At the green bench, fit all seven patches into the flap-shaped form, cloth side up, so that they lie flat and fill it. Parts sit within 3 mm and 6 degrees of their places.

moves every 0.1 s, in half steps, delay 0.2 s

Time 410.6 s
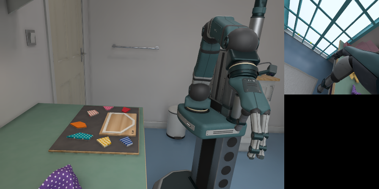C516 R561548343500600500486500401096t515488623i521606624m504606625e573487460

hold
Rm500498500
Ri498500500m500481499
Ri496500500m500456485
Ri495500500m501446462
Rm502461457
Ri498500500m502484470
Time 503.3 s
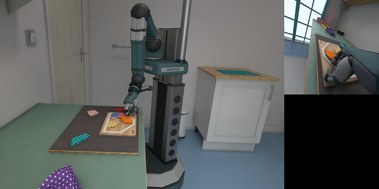C516 R488599479512595470446481418010t518529607i518565608m506544574e493467518

R498500492
R498500492
hold
hold
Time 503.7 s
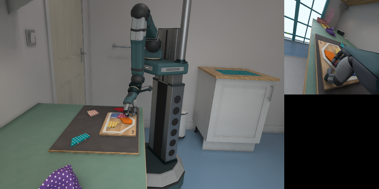C516 R487599478512595470446481418010t518529607i518565608m506544574e493467518

hold
R500498502
R500496502
R500490502
R500484502
R500478502
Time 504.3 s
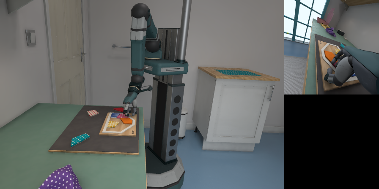C516 R487598478513595470446481418010t518529607i518565608m506544574e493466519

R499476496502500500500
R495482478514500497500
R493488457527498492500
R489494429544498486500
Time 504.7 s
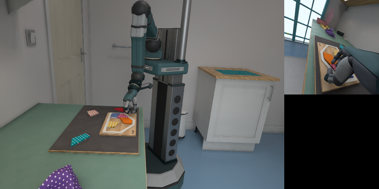C516 R487594478513595472446483418010t518529607i518565608m506544574e494461522

R486500413554498484500
R486502425546498486500
R490506453533498491500
R495504478518498496500
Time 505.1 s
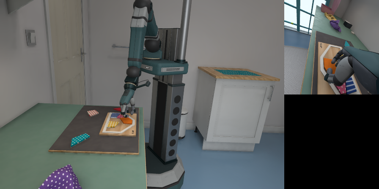C516 R485594464522597502447514416010t518529607i517565608m506544574e496459522

R499502494506500499500
hold
hold
R498506502
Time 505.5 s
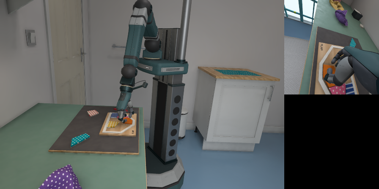C516 R485594460525596513448525418010t518529607i517565608m506544574e496461521

R500514500
R500518500
R500518500
R500514502
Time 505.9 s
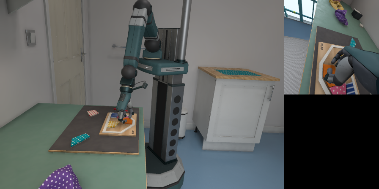C516 R485596460525596513448525418010t518529607i517565608m506544574e495463520

R500508502
R501504504
R499502506
R500500508
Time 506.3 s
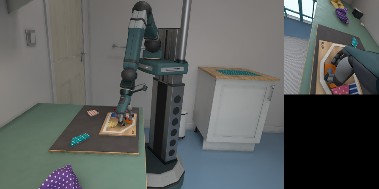C516 R485599460525596513448525418010t518529607i517565608m506544574e495464519

R502500508
R502500508
R501500506
R501500504
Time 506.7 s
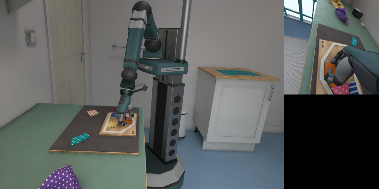C516 R485599461525596513448524418010t518529607i517565608m506544574e495463520

hold
hold
R500498500
R500496498
R500490498
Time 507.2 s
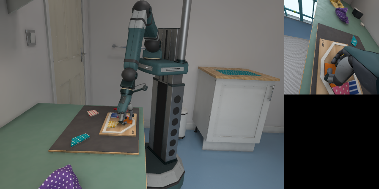C516 R485599462525596513448524418010t518529607i517565608m506544574e495463520

R500482500
R500478500
R497478503t499494500i499506500
R482478510498504500500t498485504i498517505
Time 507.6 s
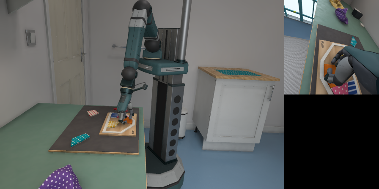C516 R485596462525596513448524418010t518529607i517565608m506544574e495461521

R460480523496510501500t496483508i498517508
R431482541493516504500
R409482554491522504500t498494504
R396488561491524506500t501497501
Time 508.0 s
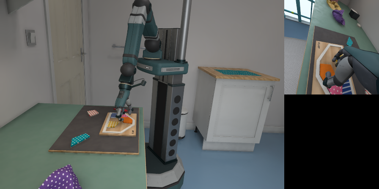C516 R479592465525596510444523420034t515514613i515582615m506544574e492457525

R394494561491524506500t501499500
R393502562489526506500
R393508564490526508500
R397516563491524508500
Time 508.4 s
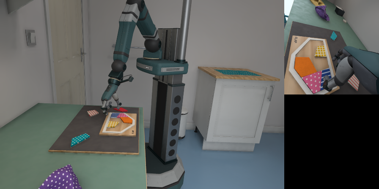C516 R459590476522598499430515430039t515510615i515583616m506544574e481454532

R406520557493522508500
R427520542495516505500
R449516529497510505500
R473510518
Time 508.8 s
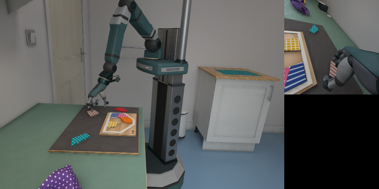C516 R441592486517598490420508441039t515510615i515583616m506544574e473457536

R490504508498502502500
hold
hold
R498510500
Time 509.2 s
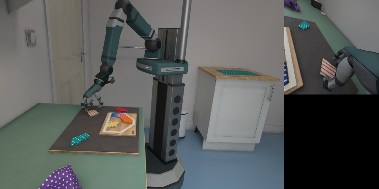C516 R434595490514598487417505445039t515510615i515583616m506544574e468459537

R498518500
R500522500
R500518500
R500514500
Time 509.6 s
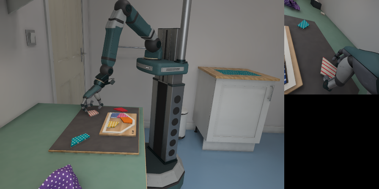C516 R434597490514598487417505445039t515510615i515583616m506544574e467462536

R500510502
R500506500
Rt501503496i501496493
R500506502498500502500t501505493
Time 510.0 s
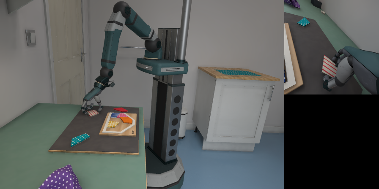C516 R434600490514598487417504445039t515510615i515583616m506544574e466463535

R500508502495500505500i500496494
R502508502t501504496i500496498
R502508500t501505498i500495499
R500506498i500499500
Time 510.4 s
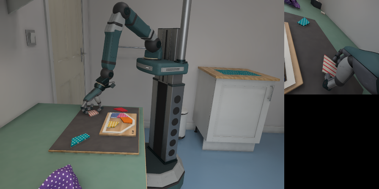C516 R434601490512598485417502445031t516515608i516578608m506544574e466465535

Rt500502500i501497499
Rt500503500i501496499m500500498
hold
Rm500500497
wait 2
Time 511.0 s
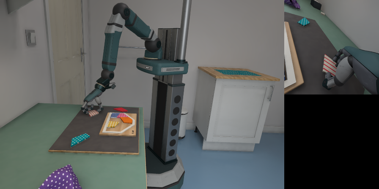C516 R434601490512598485417501445029t516516607i516577607m506544571e466465535

R500504498505490505500
R500502498512478510500
R502502498515472513500
R502504498515470513500
R503504497515470513500
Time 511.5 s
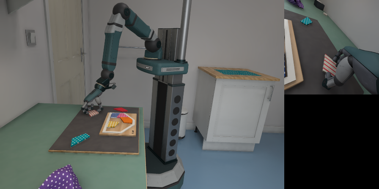C516 R434601490508599491422501437029t517517607i516576607m506544571e466465534

R503504497515470515500
R503504497514468516500
R503504497514468516500
R504504499512470518500
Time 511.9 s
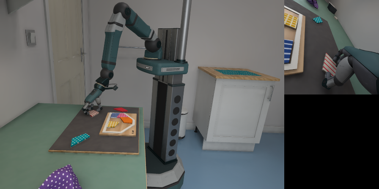C516 R434601490499600502437501422029t517517607i516577607m506544571e467464534

R504504499510470518500
R504504499510470518500
R504502499510472516500
R504496499506482511500
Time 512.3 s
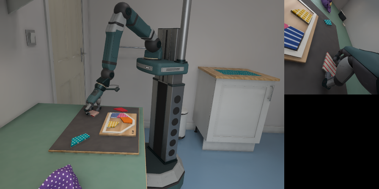C516 R434601490485598508455501411029t517517607i516577607m506544571e468464533

R504490499
R502482500t499505499i501495499
R503476497i500495499m500500499
R519470486500494500500t500506498i501494499
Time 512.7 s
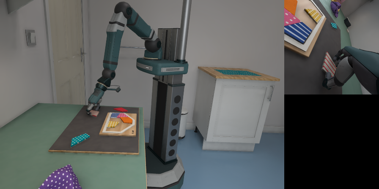C516 R434600490477597510464501407028t516517607i517575607m506544571e469463534

R543468472500486502500i501493498m500500498
R575466451500478502500t501507498i501492498
R600470434500470502500i501491497
R613484425500466502500
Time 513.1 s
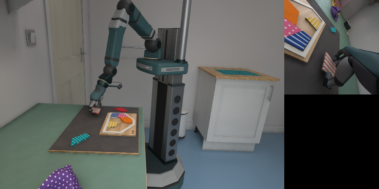C516 R440594486476597509471501404027t516518607i516576608m506544569e476457533

R613500427500466502500t500508498i501490497m500500499
R595516439500474502500
R570522454500480500500t501510497i502489496m500500498
R543516472500488500500
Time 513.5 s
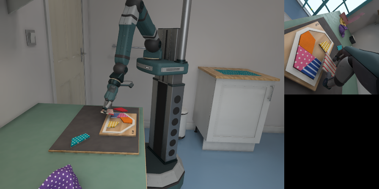C516 R461591472473596503493502400027t516518607i516576608m506544568e488457527

R522508487
R511502494t501511497i502487496m500501499
hold
R502500500t501512496i502486495m501500498
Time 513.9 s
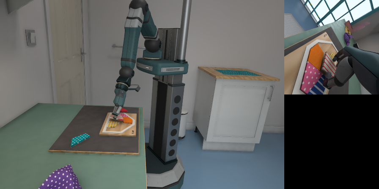C516 R469594467472596502500502400027t516518607i516576608m506544566e491460524

hold
Rt501514496i502485495m500500499
R500504500i503484494m500501499
R502508502498498500500
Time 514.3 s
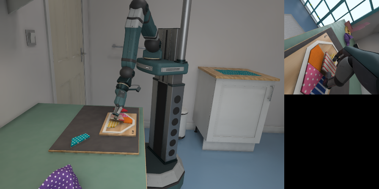C516 R469594466472596501500502400027t516518607i516576608m507544564e491460524

R502508502t501515495i503483494
R500508500
R500508500500500500500
R500510500
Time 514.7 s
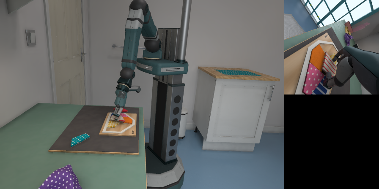C516 R469595466472596501501501400028t516518608i517576608m507545564e490461523

R500512500
R500510500
hold
hold
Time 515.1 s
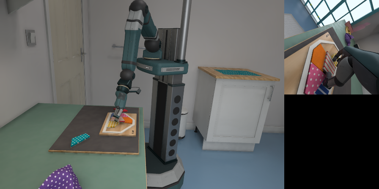C516 R469597466472596501501501400027t515518607i516576608m507545564e490462522

R498500500
R498496502
R500492502
R500492502
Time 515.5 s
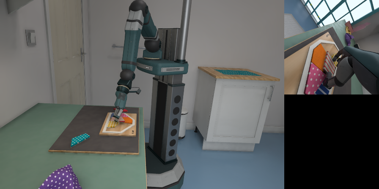C516 R469597466472596501501501400027t515518607i516576608m507545564e490462522

R500494500500498502500
R500496500
hold
hold
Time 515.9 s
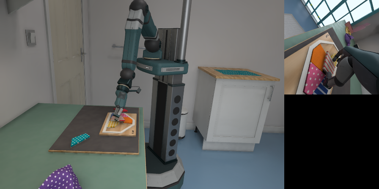C516 R469596466471596501502501400027t515518607i516576608m507545564e491461523

hold
R494500499499496504500
R488502501500492508500
R490504502
R496506501t502515495m500500499
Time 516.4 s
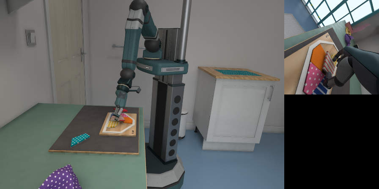C516 R469596466469595500504501400027t515518607i516576608m507545564e490461523

R498506500
R500506500
R500508502
R500508502
